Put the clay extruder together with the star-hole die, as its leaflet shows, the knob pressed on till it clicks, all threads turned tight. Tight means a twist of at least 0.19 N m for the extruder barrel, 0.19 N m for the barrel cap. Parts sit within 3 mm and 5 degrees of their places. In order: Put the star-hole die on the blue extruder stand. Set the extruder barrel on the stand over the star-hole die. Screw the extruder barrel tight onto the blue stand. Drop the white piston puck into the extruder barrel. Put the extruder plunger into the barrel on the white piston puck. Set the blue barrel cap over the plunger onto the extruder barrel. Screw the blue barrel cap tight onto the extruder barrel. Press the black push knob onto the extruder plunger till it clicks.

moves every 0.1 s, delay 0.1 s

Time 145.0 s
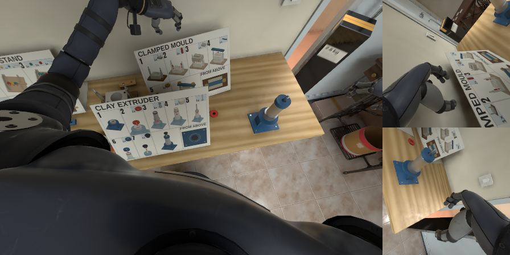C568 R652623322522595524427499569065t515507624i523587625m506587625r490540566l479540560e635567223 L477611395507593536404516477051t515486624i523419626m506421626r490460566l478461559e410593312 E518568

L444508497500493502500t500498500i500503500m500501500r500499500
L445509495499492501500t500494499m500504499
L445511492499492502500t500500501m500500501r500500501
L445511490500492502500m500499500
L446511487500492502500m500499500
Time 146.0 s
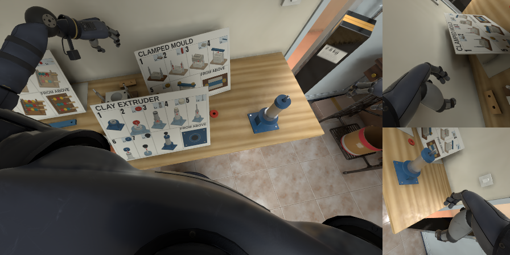C568 R652623322522595524427499569065t515507624i523587625m506587625r490540566l479540560e635567223 L416623385492593535414511450045t515483625i523423626m506423625r490460566l478461559e380584282 E518568

L453517473499492502500
R498498500500499500500 L454518471498492502500
R489490501500495499500 L456519468498492502500
R477481503500491499500 L457520466498492501500
R464480505500487499500 L459521465498492501500
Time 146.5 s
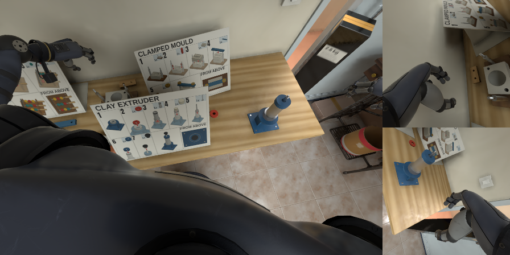C568 R650622323522594525425500566065t515507624i523587625m506587625r490540566l479540560e635566223 L390631369484594531422508438045t515483625i523423626m506423625r490460566l478461559e377586263 E518568

R454482506500485498500 L461521464498492502500
R448486508499483497500 L463522462498492502500
R445490508497482498500 L466523460498493501500
R445494509493483501500e496504528 L468525459498493501500
R445498510489483504500 L470525459498492501500
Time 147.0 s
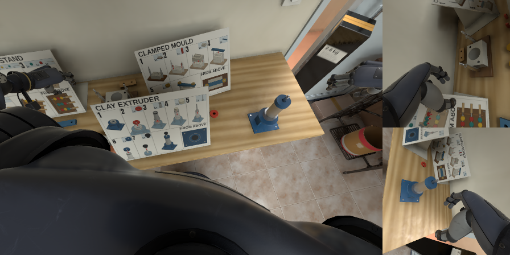C568 R621613327516595528408504539065t515507624i523587625m506587625r490540566l479540560e635567231 L367644347478594525433504426045t515483625i523423626m506423625r490460566l478461559e382592242 E518568

R446505511486482506500 L472526459496492499500
R448514510484482506500 L474527458494492495500
R459527509485483505500 L476529458492492491500
R471538507487485504500 L478530459490493489500
R485541504492491503500 L482528462491494489500
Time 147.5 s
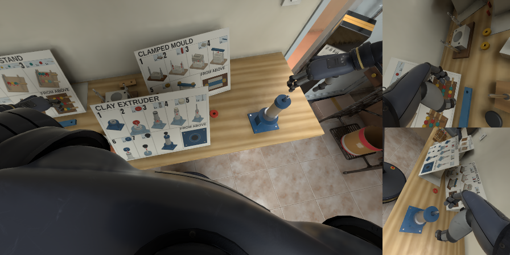C568 R596619331502600507400501509065t515507624i523587625m506587625r490540566l479540560e627573251 L353658325482597514444501417045t515483625i523423626m506423625r490460566l478461559e385594234 E518568

R495538501e489512510 L486525467493494490500
R500531498 L490521473495495491500
R501521499 L493516480496497493500
R501511500 L496509489
R500503500 L499503497499499499500
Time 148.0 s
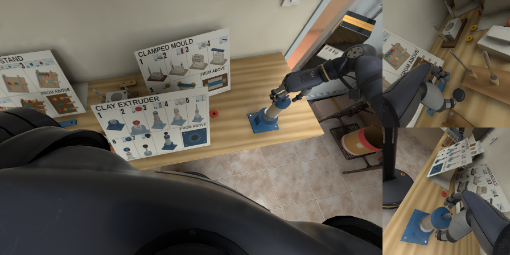C568 R592638332499600500400499501065t515507624i523587625m506587625r490540566l479540560e621580259 L346672308499600501452501412045t515483625i523423626m506423625r490460566l478461559e385596238 E518568

R500500500
hold
hold
hold
Rt500506500i500495500m500495500
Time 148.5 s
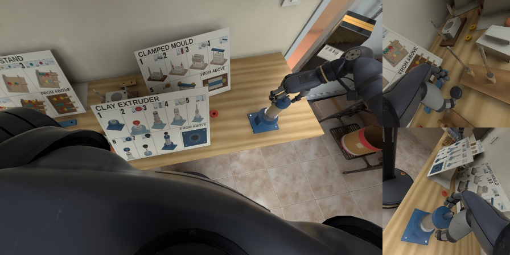C568 R592638332499600500400499501065t515507624i523587625m506587625r490540566l479540560e621580258 L346672307500600500453500412045t515483625i523423626m506423625r490460566l478461559e385596238 E518568

hold
Rt500506500m500495500
Rt500505500i500495500m500495500
Rt500504500i500495500m500495500
Rt500499500i500495500m500495500
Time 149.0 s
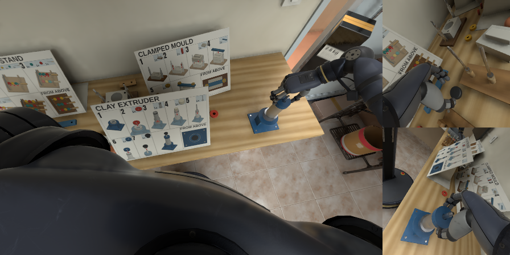C568 R592638332499600500400499501054t515513624i523581625m506581625r490540566l479540560e621580258 L346672307500600500453500412045t515483625i523423626m506423625r490460566l478461559e385596238 E518568

Rt501502500i500499500m500499500
Rt501511499i500496499m500496499r500500498l500500498
Rt501520498i500493499m500493498r500500497
Rt501521497i499491499m500491498l500500497
R500500500500505500500t502521497i499489499m500490498r500500497
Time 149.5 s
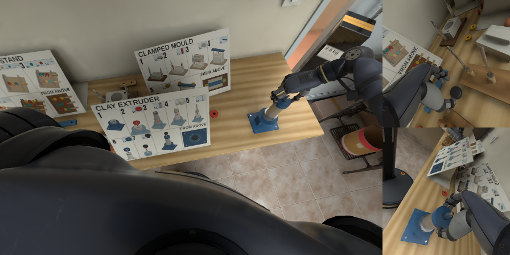C568 R592638332499600500400499501050t515514624i524579625m506578625r490540564l479540558e621580258 L346672307500600500453500412045t515483625i523423626m506423625r490460566l478461559e385596238 E518568

R499501501500514500500m500489497r500500497l501500498
R499501501500524500500t502521496l501501498
R500501500500534500500r500500497l501501498
R500501500500540500500e516497468
R500501500500541500500m500490498r500500497l500500498
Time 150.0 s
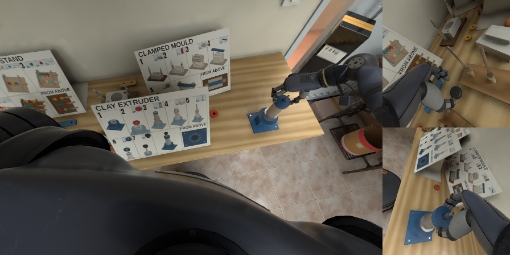C568 R592638332500600500406500535048t515515624i524578625m506578625r491540560l479540555e625581250 L346672307500600500453500412045t515483625i523423626m506423625r490460566l478461559e385596238 E518568

R500502500500541500500
R499502500500541500500r499501498l500500498e505501478
R499502500500540500500e498514480
R498502500500542500500e488531483
R499502501500546500500r500501499l500501499e478543488
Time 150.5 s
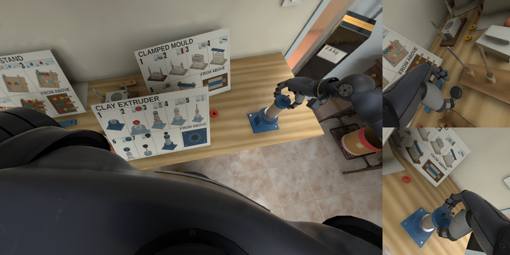C568 R592638332500600500457500590048t514515624i524578625m506578625r490541557l479541552e629581236 L346672307500600500453500412045t515483625i523423626m506423625r490460566l478461559e385596238 E518568

R500502501500550500500
R500501501500553499500
R499502501500554499500t505522497r500502499
R499502501500554499500
R500501501499551500500
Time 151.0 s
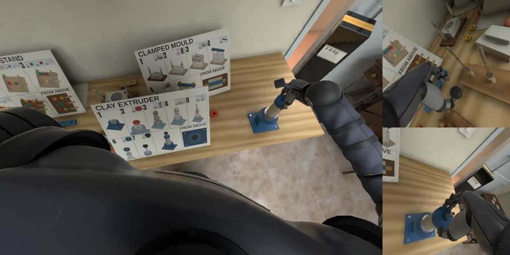C568 R592638332500600501548499588048t513514624i524578625m506577625r490542556l478542551e615600237 L346672307500600500453500412045t515483625i523423626m506423625r490460566l478461559e385596238 E518568

R499501501499543500500
R499502501499532499500
R499501501499517499500
hold
Rt506522496
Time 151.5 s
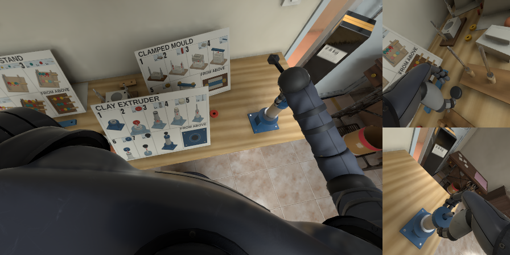C568 R592638332500600501593499538048t513515625i524578625m506578625r490543556l478542551e600609250 L346672307500600500453500412045t515483625i523423626m506423625r490460566l478461559e385596238 E518568

R499501501499500500500
R500500501500500500500
hold
hold
hold
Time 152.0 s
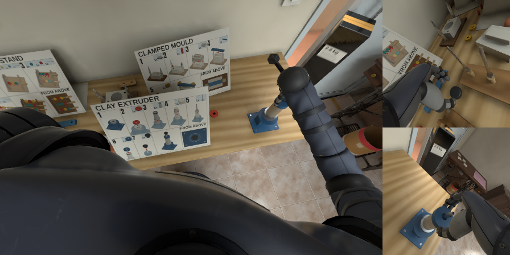C568 R592638332500600502593499537048t514515625i524578625m506577625r490543556l478542551e600609249 L346672307500600500453500412045t515483625i523423626m506423625r490460566l478461559e385596238 E518568

R499501502499499500500t504517497i499493499m500493498
R499502502498497500500t501506500i500498500m500498500
R499501502498492500500t500499500i500501500m500501500
R499501502499485500500t500498500i500502500m500502500
R499502501500474500500t500497500i500503500m500503500
R500501500500464500500t500496500i500504500m500504500
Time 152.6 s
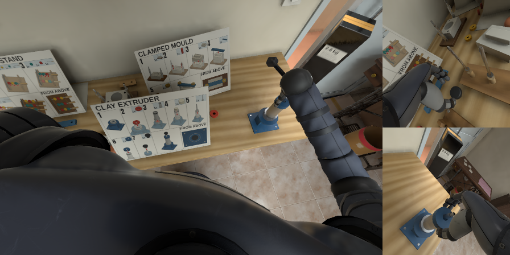C568 R592638332500600500585499553053t514512625i524580626m506580626r490543556l478542551e603608247 L346672307500600500453500412045t515483625i523423626m506423625r490460566l478461559e385596238 E518568

R501501499499456500500t501496500i500504500m500505500r500498504l500499501e534479473
R501501498499451500500m500503500l500498505
R501500499500449501500t501500500r500498507l500499504
R500500500500448501500l500499503
R500499500500451501500r500500504l500500502e525467495
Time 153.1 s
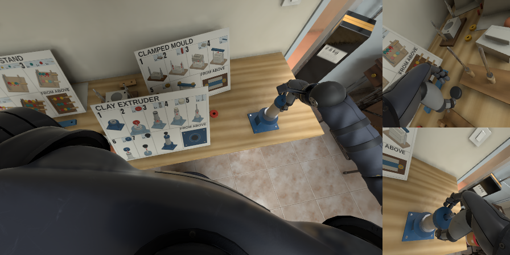C568 R592639332501600500514500599061t515508625i523584626m506584626r490541561l478540555e619597235 L346672307500600500453500412045t515483625i523423626m506423625r490460566l478461559e385596238 E518568

R501499500501455501500r500500502e521466504
R502499500500458501500r500500502l500500502e516467512
R502499500500460501500r500500502
R502499501500459501500l501500502
R500500501500456501500l501499502
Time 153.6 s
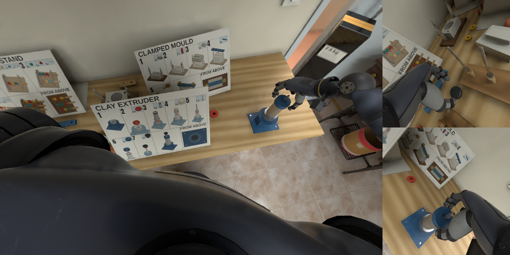C568 R592639332500600500436500577060t515509625i523584626m506584626r490541565l478540558e628582238 L346672307500600500453500412045t515483625i523423626m506423625r490460566l478461559e385596238 E518568

R500499501500452501500l501500501
R500500500500450500500l500500501e484498542
R500500500500449500500
R500499501500448500500
R499499500499448500500e474487548
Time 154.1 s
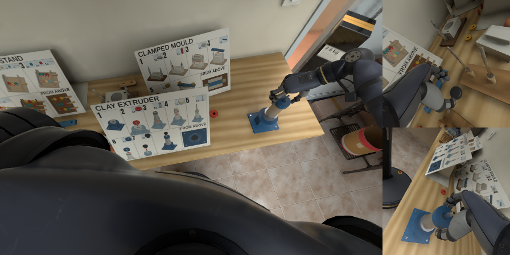C568 R592639332499600501400499496060t515509625i523584626m506584626r490541566l479539559e621582257 L346672307500600500453500412045t515483625i523423626m506423625r490460566l478461559e385596238 E518568

R500500500499448499500
R501499500500448499500
R500499500500448499500
R500499500500449498500e478485526
R501499500499456498500e485482520
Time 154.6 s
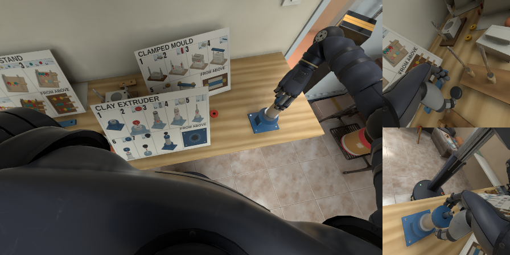C568 R592639332499600501448500414060t515509625i523584626m506584626r490541566l479539560e606576278 L346672307500600500453500412045t515483625i523423626m506423625r490460566l478461559e385596238 E518568

R501499500499465499500e492483513
R501500500499479499500
hold
R501500499500499500500
hold
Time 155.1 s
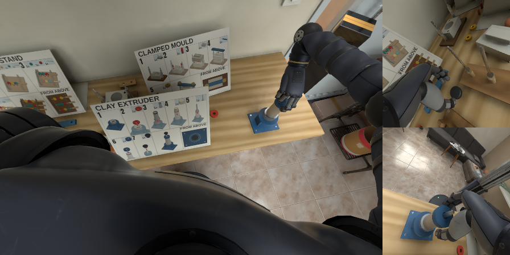C568 R592638332500600499490499401060t515509625i523584626m506584626r490541566l479539560e602569285 L346672307500600500453500412045t515483625i523423626m506423625r490460566l478461559e385596238 E518568

hold
Rt500503500i500497500m501496500
Rt500505500i500495500m501495500
Rm500495500
Rt500504500i500499500m500499500
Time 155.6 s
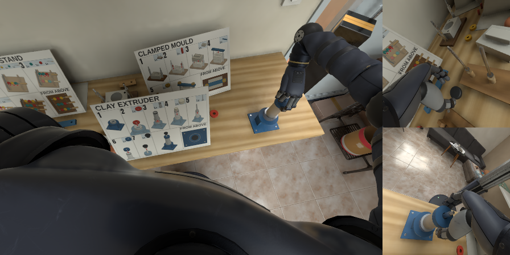C568 R592638332500600499490499401054t515512625i524581626m507581626r490541566l479539560e602569284 L346672307500600500453500412045t515483625i523423626m506423625r490460566l478461559e385596238 E518568

Rt500504500i500501500
Rt500499500i500500499m500499500
Rt500506500i500496500m500495499r500500499l500500499
Rt501514498i499492499m500491498r500500497l500500497
R500500500500501500500t501520496i499489499m500489497l501500497
R500501500500509500500r500500497
R500501500500519500500t501520496i499488499m500488497r500500497l501501498
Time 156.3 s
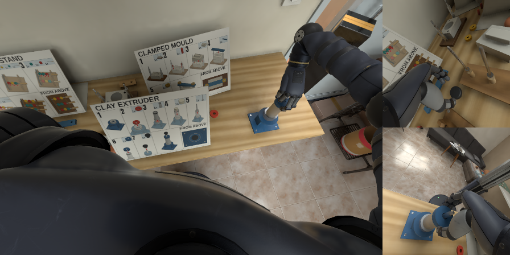C568 R592638332500600500489499401049t515516624i524580625m506580625r490541563l479539557e602570284 L346672307500600500453500412045t515483625i523423626m506423625r490460566l478461559e385596238 E518568

R500501500500529500500l500500498e507502494
R500501500500537500500r500500497l500500498
R500501500501544500500r499500497l500500498
R500501500501549500500
R500501500500551501500t502520497m499489498r500501497l500501498e530506466
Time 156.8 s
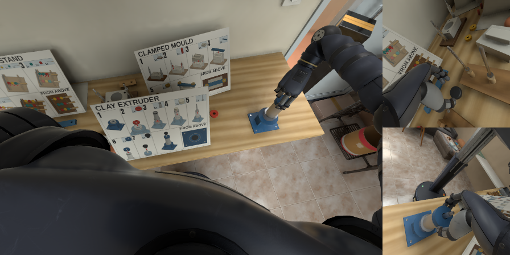C568 R592638332500600500428500430048t515516624i524579625m507579625r490540559l479540554e611573275 L346672307500600500453500412045t515483625i523423626m506423625r490460566l478461559e385596238 E518568

R500501500500551501500
R500501501501551500500
R500501501501551500500t502521496i499490499r499501499l500501499
R500501500501551500500e525498455
R500501500501550500500
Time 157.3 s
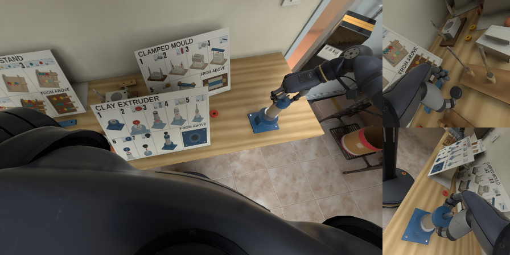C568 R592638332500600499402500520048t516515624i524579625m506578625r490542557l478541552e626574253 L346672307500600500453500412045t515483625i523423626m506423625r490460566l478461559e385596238 E518568

R500501500501545501500r500501499l500500499
R499501500500540501500
R499501501500537500500
R499501500500535500500
R499501500500534500500
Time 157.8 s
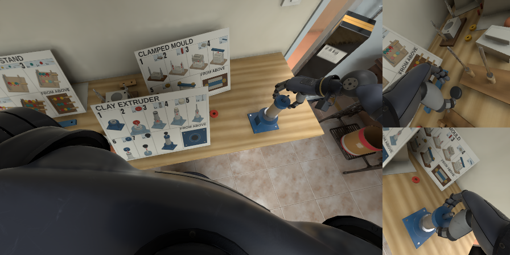C568 R592639332500600500440500580048t515515624i524578626m506578625r490543556l478542551e631572241 L346672307500600500453500412045t515483625i523423626m506423625r490460566l478461559e385596238 E518568

R499502500500534500500
R499501501500536500500
R499501501500539500500
R499501501500543499500
R499501501499547499500
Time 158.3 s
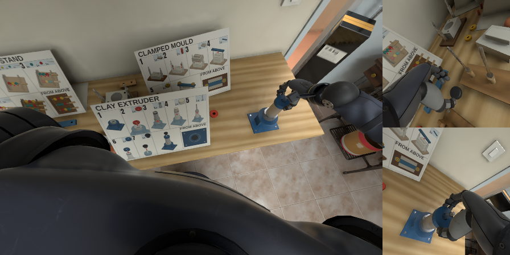C568 R592639332499600501511500599048t514515624i524578626m506578625r490543556l478542551e629578239 L346672307500600500453500412045t515483625i523423626m506423625r490460566l478461559e385596238 E518568

R499501501499550500500
R500501502500552500500
R500501501499548499500e473522533
R499501501499540499500
R499501501499527499500t505522496m500491498
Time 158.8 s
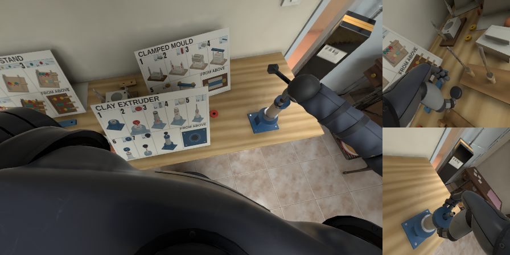C568 R592639332499600501581500559048t513515624i524578626m506578625r490543556l478542551e619589251 L346672307500600500453500412045t515483625i523423626m506423625r490460566l478461559e385596238 E518568

R499501501498512499500
hold
R500501501499501500500
hold
Rt506522496
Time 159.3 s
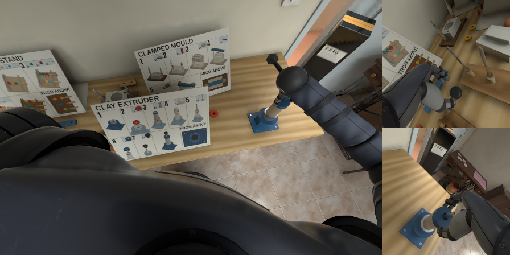C568 R592639332501600501593499537048t513515624i524578626m506578625r490543556l478542551e614592256 L346672307500600500453500412045t515483625i523423626m506423625r490460566l478461559e385596238 E518568

R500500501500500500500
hold
hold
hold
R500501502499499500500t503513498i499494499m500494499
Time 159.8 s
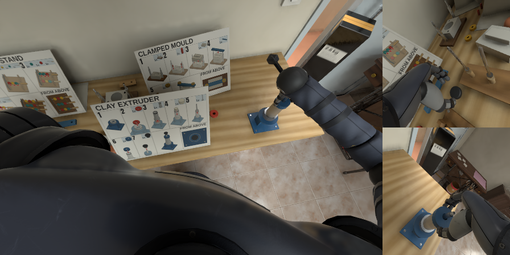C568 R592639332501600502593499537048t514515624i524578626m506578625r490543556l478542551e615592255 L346672307500600500453500412045t515483625i523423626m506423625r490460566l478461559e385596238 E518568

R499501502498497500500t501502500i500499500m500499500
R499501501499492500500t500499500i500501500m500501500
R499501501499485500500t500498500i500503500m500503500
R500501501499474500500t500497500i500504500m500504500
R500500500499465500500t500495500i500505500m500505500r500499502l500499501
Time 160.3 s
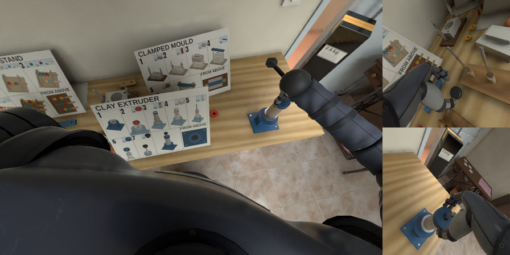C568 R592639332500600501585499553053t514512624i523580626m506581626r490543556l478542551e617591253 L346672307500600500453500412045t515483625i523423626m506423625r490460566l478461559e385596238 E518568

R501500498499457500500t501496500r500497503e525478472
R501500498500451500500t501498500m501502500r500498506l501498505
R501500499500448501500t501500500r500499504l501499504
R501501499500449501500t500501500r500500503e519468485
R501500500500456501500r500500502l501499503e515464497
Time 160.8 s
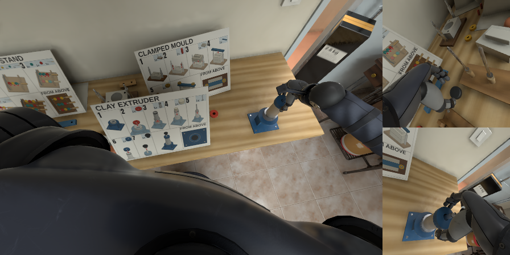C568 R591639332500600500513500599061t515508624i524584626m506585626r490540561l478540555e628580240 L346672307500600500453500412045t515483625i523423626m506423625r490460566l478461559e385596238 E518568

R502499501500464501500r500500502e510465506
R502499501500467500500r500500502l501499503e506469511
R502499500500469500500r500500502e503475512
R502499500500471501500r500500502
R501500501500472501500r500500502l500501501
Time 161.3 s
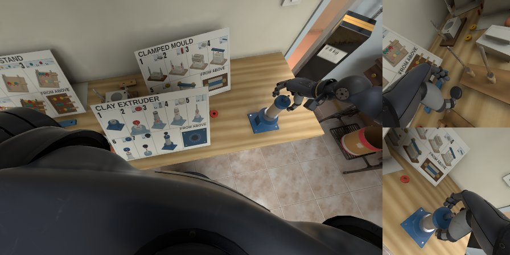C568 R592639332500600500449500586061t515509624i524584626m507585626r490540564l479538558e633563243 L346672307500600500453500412045t515483625i523423626m506423625r490460566l478461559e385596238 E518568

R500500500500470500500
R500500500500464500500
R500500500500458500500
R499500500500454501500e483508534
R500500501500450500500
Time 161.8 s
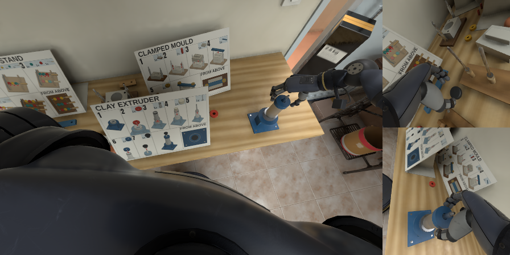C568 R592639332500600500406500535061t515509624i524584626m507585626r490540566l479539559e629567251 L346672307500600500453500412045t515483625i523423626m506423625r490460566l478461559e385596238 E518568

R500499501500448500500
R499500500500448500500
R500500500500448499500e467496543
R501500500500448498500
R501499500500448498500
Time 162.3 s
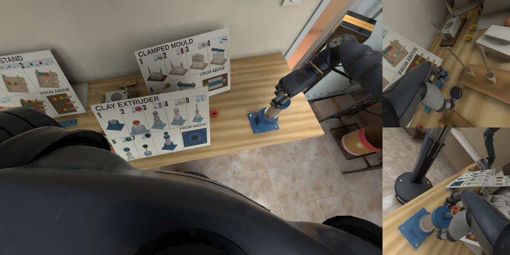C568 R592639332499600501419499442061t515509624i524584626m507585626r490540566l479539559e615569273 L346672307500600500453500412045t515483625i523423626m506423625r490460566l478461559e385596238 E518568

R501500500499449498500
R501499501500455498500e480492519
R501500500500463499500
R502500500500478499500
R501500500500492499500
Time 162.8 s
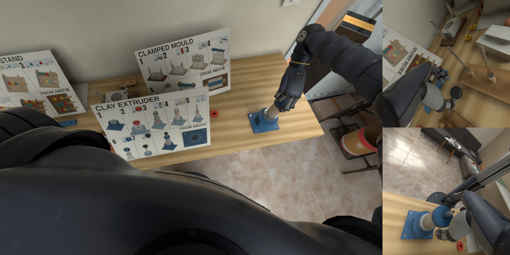C568 R592639332499600500486500401061t515509624i524584626m507585626r490540566l479539559e603566285 L346672307500600500453500412045t515483625i523423626m506423625r490460566l478461559e386596238 E518568

R501500500
hold
Rt500503500i500498500m500497500
Rt500505500i500496500m500495500
Rt500505500i500496500m500495500
Rt500505500i500495500m500495500
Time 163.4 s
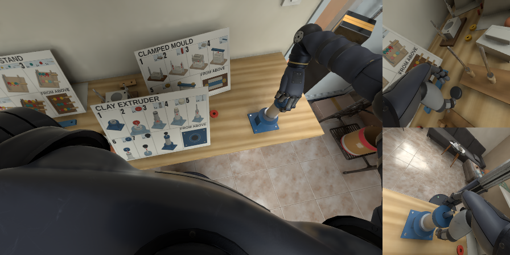C568 R592639332500600500489500401057t515511624i524583626m506582626r490540566l479539559e602566286 L346672307500600500453500412045t515483625i523423626m506423625r490460566l478461559e385596238 E518568

Rt500504500i500501500m500500499
Rt500501500i500499500m500499500
Rt501508499i500496499m500495498r500500499l500500499
Rt501516498i499491499m500490498r500500497l500500497
Rt501519497i499489499m500488498l501500497
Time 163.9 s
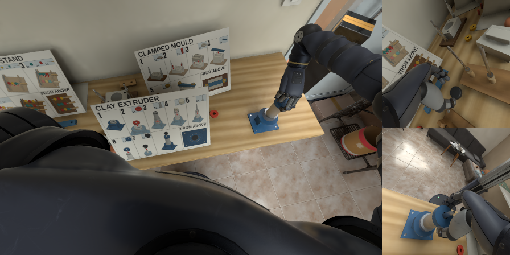C568 R592639332500600500489500401051t515515624i524581625m506581625r490540565l479539559e602566286 L346672307500600500453500412045t515483625i523423626m506423625r490460566l478461559e385596238 E518568

R501500500500508500500r500500497
R501500500500518500500t501520497i499489499m500488498r500500497l501501498
R500500500500528500500l500500498
R500500500500536500500r500500497l500500498e513503490
R500501500500543500500t503520496r500500497l500500498
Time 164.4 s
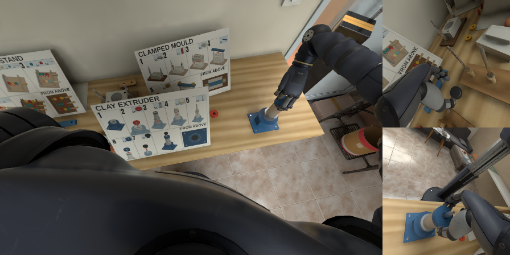C568 R592639332500600500458500409049t514516624i524580625m507579625r490540561l479540555e604567284 L346672307500600500453500412045t515483625i523423626m506423625r490460566l478461559e385596238 E518568

R500501500500548500500
R500500500500550501500r500501497l500501498e531502467
R500500500500551501500
R500501500500551501500
R500501500500551500500r500501499l500501499
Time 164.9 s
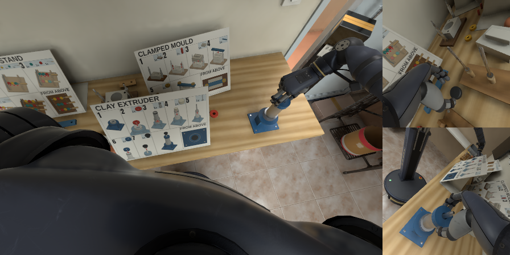C568 R592639332500600500402500479049t516515624i524579625m507579625r490541557l479540552e618568269 L346672307500600500453500412045t515483625i523423626m506423625r490460566l478461559e385596238 E518568

R500501500500551500500e526494457
R499501500501550501500
R499500500501544501500m499490498r499501499e516488471
R499501500501536500500
R500501500500532500500e507486489
